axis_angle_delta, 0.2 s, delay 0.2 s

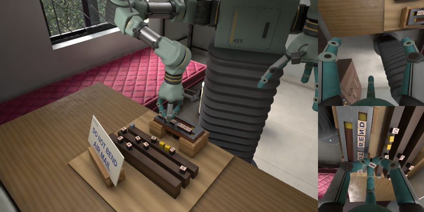R 433 -245 141, 6 -6 -100, 69 -72 8, 10, tips 0 -12 146, 13 5 148, -13 5 148. L 462 110 344, 0 0 -100, 0 -100 0, 142, tips 0 82 147, 71 -41 147, -71 -41 147. Base. Camera 1075 -83 659, -78 -24 -58, -30 95 0

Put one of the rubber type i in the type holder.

right position: -6.0 2.4 -1.1; rotation: -0.11 -0.14 0.98 21.7; gripper: 0.0; thumb: 0.0 0.1 0.0; index: -0.8 -0.1 -0.2; middle: 0.8 -0.2 -0.3
left position: 0.0 0.0 0.0
base: 0.0 0.0 0.0
